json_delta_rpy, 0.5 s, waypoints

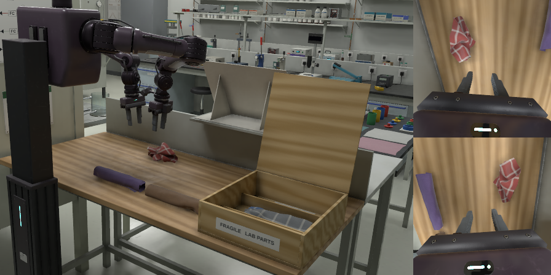R 421 -151 1042, -1 11 -99, 100 3 0, 43. L 442 17 1031, 4 -8 -100, -99 15 -6, 43. Base. Camera -982 -1416 1544, 78 56 -28, 59 -81 4

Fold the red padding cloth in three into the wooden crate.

{"right": {"position": {"x": 0.2, "y": 0.3, "z": 0.0}}, "left": {"position": {"x": 62.0, "y": 7.0, "z": -28.3}, "rotation": {"roll": -11.4, "pitch": -11.1, "yaw": -26.8}, "grip": 0.37}, "base": {"forward": 0.0, "left": -0.2, "turn_left": 0.0}}
